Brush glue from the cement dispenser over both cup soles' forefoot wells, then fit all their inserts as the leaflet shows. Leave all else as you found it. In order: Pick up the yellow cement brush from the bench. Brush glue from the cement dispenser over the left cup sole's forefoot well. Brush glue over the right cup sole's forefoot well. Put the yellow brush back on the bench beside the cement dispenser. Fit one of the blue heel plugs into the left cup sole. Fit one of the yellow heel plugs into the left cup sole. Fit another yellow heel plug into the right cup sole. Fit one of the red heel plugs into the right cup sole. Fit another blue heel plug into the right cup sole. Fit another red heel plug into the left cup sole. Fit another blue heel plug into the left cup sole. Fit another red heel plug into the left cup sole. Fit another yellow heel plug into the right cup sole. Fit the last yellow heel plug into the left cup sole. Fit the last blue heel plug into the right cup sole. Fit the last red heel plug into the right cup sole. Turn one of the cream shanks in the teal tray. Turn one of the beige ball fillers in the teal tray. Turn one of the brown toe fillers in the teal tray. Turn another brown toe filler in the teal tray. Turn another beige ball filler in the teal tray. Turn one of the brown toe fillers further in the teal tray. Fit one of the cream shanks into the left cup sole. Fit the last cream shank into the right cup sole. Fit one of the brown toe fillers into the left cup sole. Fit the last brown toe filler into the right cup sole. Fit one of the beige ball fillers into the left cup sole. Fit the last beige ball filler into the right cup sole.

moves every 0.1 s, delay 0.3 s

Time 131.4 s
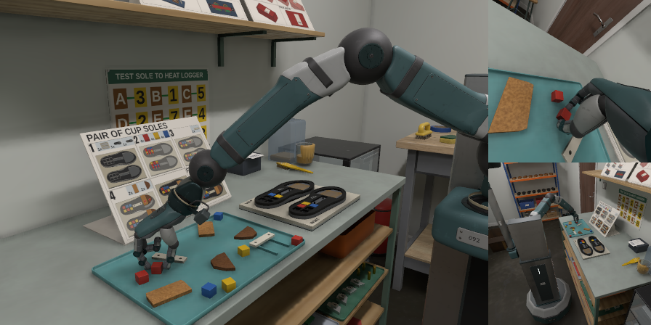C514 R454599423499600507400500495013t516527624i515567625m507543568e555495421

Rt500506498i501493498m500500499
Rt500511497i501488497m500500497
Rt501512496i502488496
Rm500500497
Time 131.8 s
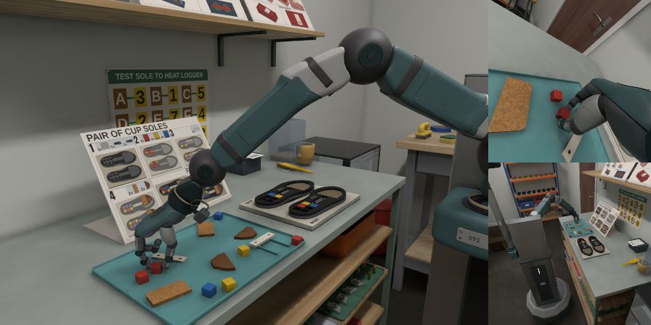C514 R454599423499600507400500496009t515530625i515564626m507543574e555495421

R500498500m500500497
R500490500t501511497m500500497
R501480502i501489497m500500497
R507472509500502500500
